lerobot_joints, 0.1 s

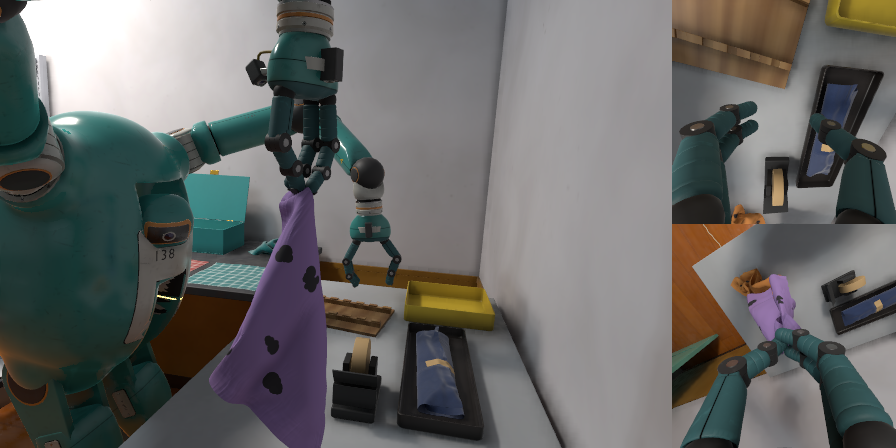R joints 127 76 -99 83 118 -99 -34, 470 -321 388, 0 0 -100, 43 90 0, 0, tips 0 -4 145, 12 -1 144, -12 7 147. L joints 116 49 -116 89 -68 57 52, 529 155 141, 10 0 -99, 99 0 10, 58, tips 0 38 146, 12 -37 147, -12 -37 147. Torso joints 478. Base. Camera 583 -788 420, -15 98 -17, 99 16 5
{"right_j1.pos": 127.5, "right_j2.pos": 76.1, "right_j3.pos": -98.8, "right_j4.pos": 82.7, "right_j5.pos": 118.4, "right_j6.pos": -99.4, "right_j7.pos": -33.8, "right_grip.pos": 0, "right_thumb_x.pos": 0.0, "right_thumb_y.pos": -4.5, "right_thumb_z.pos": 145.4, "right_index_x.pos": 11.5, "right_index_y.pos": -1.3, "right_index_z.pos": 144.3, "right_middle_x.pos": -11.5, "right_middle_y.pos": 7.3, "right_middle_z.pos": 147.3, "left_j1.pos": 116.0, "left_j2.pos": 48.9, "left_j3.pos": -116.1, "left_j4.pos": 88.7, "left_j5.pos": -68.3, "left_j6.pos": 57.0, "left_j7.pos": 52.5, "left_grip.pos": 46, "left_thumb_x.pos": 0.0, "left_thumb_y.pos": 37.9, "left_thumb_z.pos": 145.8, "left_index_x.pos": 11.5, "left_index_y.pos": -37.3, "left_index_z.pos": 146.8, "left_middle_x.pos": -11.5, "left_middle_y.pos": -37.1, "left_middle_z.pos": 146.9, "t1.pos": 478.2, "forward.pos": 0.0, "left.pos": 0.0, "turn_left.pos": 0.0}

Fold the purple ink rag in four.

{"right_j1.pos": 128.0, "right_j2.pos": 76.8, "right_j3.pos": -98.6, "right_j4.pos": 83.7, "right_j5.pos": 118.4, "right_j6.pos": -99.5, "right_j7.pos": -33.3, "right_grip.pos": 0, "right_thumb_x.pos": 0.0, "right_thumb_y.pos": 10.8, "right_thumb_z.pos": 137.1, "right_index_x.pos": 11.5, "right_index_y.pos": -7.2, "right_index_z.pos": 141.1, "right_middle_x.pos": -11.5, "right_middle_y.pos": -7.2, "right_middle_z.pos": 140.8, "left_j1.pos": 116.6, "left_j2.pos": 49.4, "left_j3.pos": -116.2, "left_j4.pos": 89.8, "left_j5.pos": -68.6, "left_j6.pos": 56.8, "left_j7.pos": 53.1, "left_grip.pos": 46, "left_thumb_x.pos": 0.0, "left_thumb_y.pos": 37.8, "left_thumb_z.pos": 145.8, "left_index_x.pos": 11.5, "left_index_y.pos": -37.3, "left_index_z.pos": 146.9, "left_middle_x.pos": -11.5, "left_middle_y.pos": -37.1, "left_middle_z.pos": 146.9, "t1.pos": 477.9, "forward.pos": 3.1, "left.pos": 0.0, "turn_left.pos": 0.0}
